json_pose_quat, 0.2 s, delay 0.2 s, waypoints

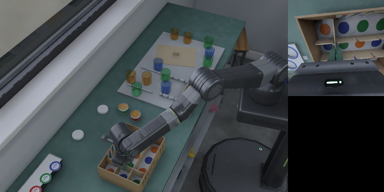R 604 525 876, 0 0 -100, -17 -99 0, 2. Base. Camera 310 1194 2066, 20 -66 -72, -96 -28 -1
{"arm": {"position": [0.604, 0.525, 0.876], "rotation": [0.002, 0.997, -0.083, -0.001], "gripper": 0.002}, "base": [0.000, 0.000, 0.000]}

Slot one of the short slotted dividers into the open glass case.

{"arm": {"position": [0.604, 0.525, 0.871], "rotation": [0.000, 0.996, -0.085, -0.001], "gripper": 0.000}}
